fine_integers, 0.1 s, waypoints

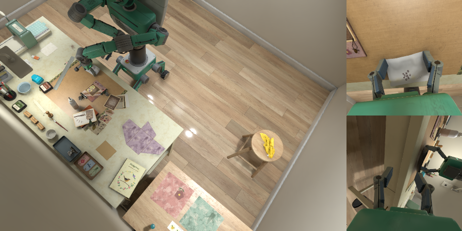R 362 0 762, 87 -1 -50, 50 0 87, 54. L 529 13 759, -2 0 -100, 10 -100 0, 83. Base. Camera 957 1032 2294, -35 -18 -92, -63 77 9
36186,6,76165,15820,15797,9083,5367,52931,1308,75945,-31375,-1542,270,8256,0,0,0

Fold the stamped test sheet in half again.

36300,-12,76256,15819,15792,9094,5368,53213,1281,78145,-31401,-1560,197,9293,31,14,5
